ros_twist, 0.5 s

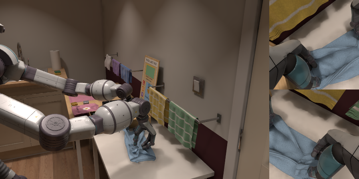R 863 -102 848, -44 3 -90, 89 13 -43, 31, tips 22 32 153, 30 83 154, 6 84 154. L 839 101 845, -33 -10 -94, -94 -6 34, 30, tips 22 -33 153, 29 -83 155, 6 -83 154. Base. Camera 693 -1215 1543, 12 94 -31, 99 -13 -1

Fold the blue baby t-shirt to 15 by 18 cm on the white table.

right_twist: {linear: {x: 0.002, y: 0.001, z: 0.031}, angular: {x: 0.01, y: -0.16, z: 0.05}}
right_gripper: {position: 0.031}
right_thumb: {thumb_x: 0.000, thumb_y: 0.000, thumb_z: 0.000}
right_index: {index_x: 0.000, index_y: 0.000, index_z: 0.000}
right_middle: {middle_x: 0.000, middle_y: 0.000, middle_z: 0.000}
left_twist: {linear: {x: -0.003, y: 0.008, z: 0.036}, angular: {x: -0.03, y: -0.11, z: -0.03}}
left_gripper: {position: 0.031}
left_thumb: {thumb_x: 0.000, thumb_y: 0.000, thumb_z: 0.000}
left_index: {index_x: 0.000, index_y: 0.000, index_z: 0.000}
left_middle: {middle_x: 0.000, middle_y: 0.000, middle_z: 0.000}
cmd_vel: {linear: {x: 0.000, y: 0.000}, angular: {z: 0.000}}
